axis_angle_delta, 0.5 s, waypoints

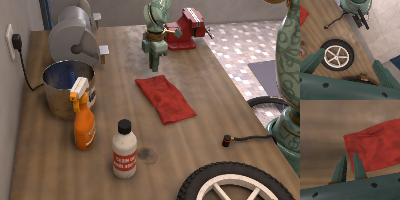R 257 -555 53, 1 3 -100, 53 85 3, 16. L 412 -4 431, 0 0 -100, 0 100 0, 110. Camera 1119 -65 723, -66 -38 -64, -54 84 5

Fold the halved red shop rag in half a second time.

right position: 0.4 0.6 -3.8; rotation: -0.21 0.53 0.82 0.1; gripper: 4.2
left position: 0.0 0.0 0.0
